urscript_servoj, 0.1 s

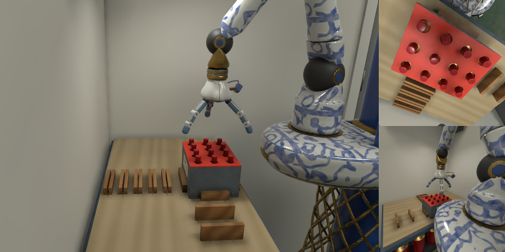R joints -21 12 -26 134 9 35 -102, 372 -17 186, 0 0 -100, 0 100 0, 142, tips 0 -106 129, 92 53 131, -92 53 132. Torso joints 578. Base. Camera 583 880 485, -14 -94 -31, -99 14 4
servoj([-0.3718, 0.2088, -0.4592, 2.3457, 0.1609, 0.6175, -1.7789])
rq_move(0)
set_thumb([0.000, -0.106, 0.129])
set_index([0.092, 0.053, 0.131])
set_middle([-0.092, 0.053, 0.132])
set_torso([0.578])
set_base([0.000, 0.000, 0.0000])

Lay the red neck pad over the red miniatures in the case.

servoj([-0.4091, 0.0969, -0.4814, 2.3552, 0.0664, 0.7120, -1.6897])
set_thumb([0.000, -0.105, 0.129])
set_index([0.093, 0.053, 0.131])
set_middle([-0.092, 0.053, 0.131])
set_base([0.000, 0.000, -0.0001])
